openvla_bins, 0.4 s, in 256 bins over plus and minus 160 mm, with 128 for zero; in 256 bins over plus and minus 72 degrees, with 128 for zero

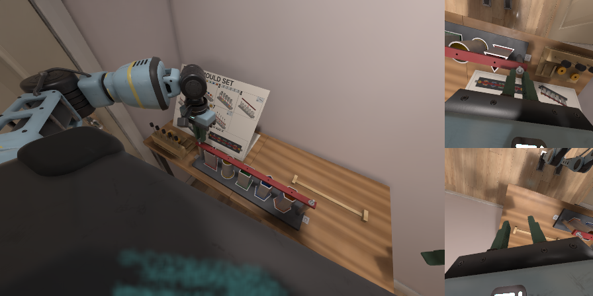R 424 211 287, 0 64 77, -100 -5 4, 38. L -81 -41 563, -2 66 75, -83 -43 35, 14. Base. Head 28 51. Camera 552, 0 -63 -77

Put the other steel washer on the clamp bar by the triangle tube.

128 128 128 128 128 128 88 128 135 137 128 128 128 22 128 128 128 128 128
